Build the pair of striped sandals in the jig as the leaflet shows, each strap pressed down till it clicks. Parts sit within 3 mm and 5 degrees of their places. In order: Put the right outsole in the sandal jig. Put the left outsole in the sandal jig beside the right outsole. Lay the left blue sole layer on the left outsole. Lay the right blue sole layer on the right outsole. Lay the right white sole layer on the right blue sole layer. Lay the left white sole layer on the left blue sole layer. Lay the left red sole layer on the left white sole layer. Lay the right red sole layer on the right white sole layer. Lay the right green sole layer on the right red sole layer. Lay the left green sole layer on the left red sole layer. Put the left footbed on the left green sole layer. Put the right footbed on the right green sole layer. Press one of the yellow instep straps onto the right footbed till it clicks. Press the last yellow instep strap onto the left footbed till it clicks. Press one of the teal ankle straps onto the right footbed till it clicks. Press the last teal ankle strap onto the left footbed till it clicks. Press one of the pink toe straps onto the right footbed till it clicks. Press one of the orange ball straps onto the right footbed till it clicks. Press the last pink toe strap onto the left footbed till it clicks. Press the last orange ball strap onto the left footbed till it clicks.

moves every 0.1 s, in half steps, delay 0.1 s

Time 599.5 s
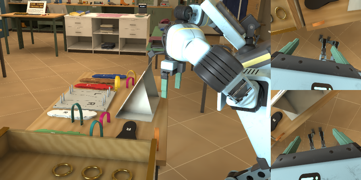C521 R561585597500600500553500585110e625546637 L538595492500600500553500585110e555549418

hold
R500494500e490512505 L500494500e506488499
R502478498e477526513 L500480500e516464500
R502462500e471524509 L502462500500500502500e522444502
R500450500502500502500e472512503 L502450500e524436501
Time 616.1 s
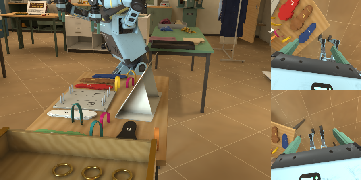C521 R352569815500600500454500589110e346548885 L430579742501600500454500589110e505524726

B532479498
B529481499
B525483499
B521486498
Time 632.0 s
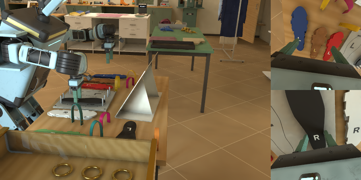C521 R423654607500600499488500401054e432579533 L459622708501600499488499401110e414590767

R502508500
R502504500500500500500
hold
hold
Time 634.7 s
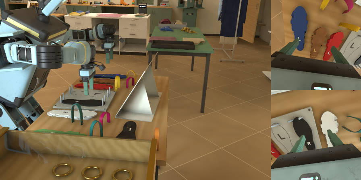C521 R445632583500600500483501401076e416566512 L459622708501600499488499401110e414590767

R594500405500572500500
R594502405500586500500
R594500405500590500500
R594500405498590500500
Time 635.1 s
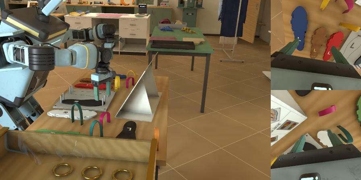C521 R466632562500600501437500423076e412567508 L459622708501600499488499401110e414589767

R595500407498590498500e520496518
R591500412500586498500
R582502419500578498500
R567514434498564500500
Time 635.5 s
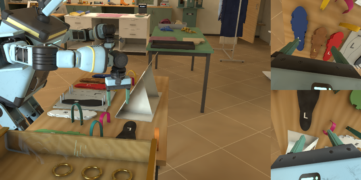C521 R486632542500600501402500479076e415568511 L459622708501600499488500401110e414590767

R544538461498540498500
R522554481498520498500
R507546493498508498500
R502528500 L500500500
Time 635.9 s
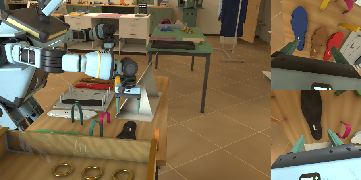C521 R496639531500600501401500512076e421572516 L459622708501600499488500401110e414590767

R500514502
R500510502
hold
hold
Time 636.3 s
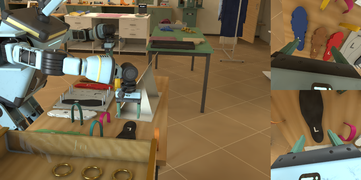C521 R496643531500600500401500513076e421574517 L459622708501600499488499401110e414590767

hold
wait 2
R502506498
R502516496500500502500
R500534496
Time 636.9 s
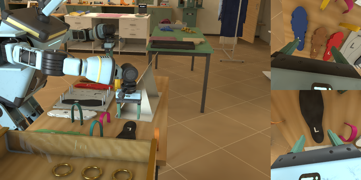C521 R496644531500600500401500513076e421575517 L459622708501600499488499401110e414590767

R500552498
R500562498
R502558500
R502540500
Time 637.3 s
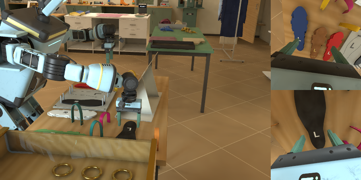C521 R496655530499600500401499513076e422580518 L459622708501600499488499401110e414590767

R500520500
R500506500
hold
hold
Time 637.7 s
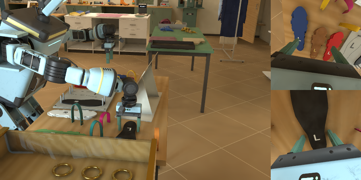C521 R496660530499600500401499513076e423583520 L459622708501600499488499401110e414590767

R500500500500500500469
hold
hold
hold
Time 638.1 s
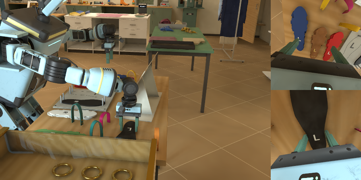C521 R496660530499600500401499513058e423583520 L459622708501600499488499401110e414590767

hold
hold
R500492500
R498476500
R498442500
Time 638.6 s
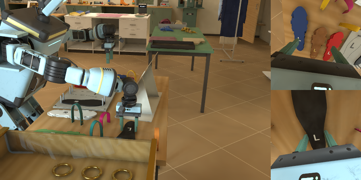C521 R496659530499600500401499513055e423583519 L459622708501600499488499401110e414590767

R498410500
R496390500500498500500e491442487
R490390505500494500500
R469418515500478500500
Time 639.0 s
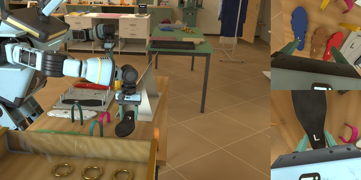C521 R496642530500600500401500512055e421574516 L459622708501600499488499401110e414590767

R445454526500458502500
R418478537500438502500
R398494545500424500500
R385502553500416500500e436492451
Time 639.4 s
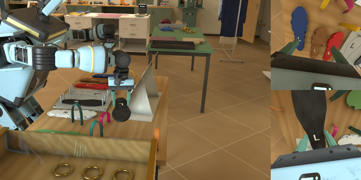C521 R485629536500600500401500483055e413567508 L459622708500600499488499401110e414590767

R379502555500410502500
R378502558500408502500
R380502561500408502500
R391502568500414502500
